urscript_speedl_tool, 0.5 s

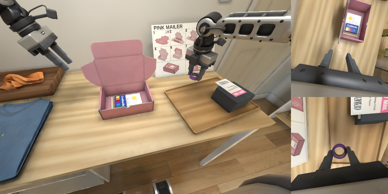R 234 301 439, 12 99 8, 54 0 -84, 44. L -307 216 391, 36 93 8, 22 0 -98, 43. Base. Head -13 46. Camera 1230, 0 72 70, 100 0 0

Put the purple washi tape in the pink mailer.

speedl(in_tool([-0.257, -0.056, -0.036, -0.08, 0.01, 0.51]), a=5) # right
rq_move(177) # right
speedl(in_tool([0.000, 0.000, 0.000, 0.00, 0.00, 0.00]), a=5) # left
rq_move(155) # left
set_base([0.000, 0.000, 0.000])
set_head([0.00, 0.00])
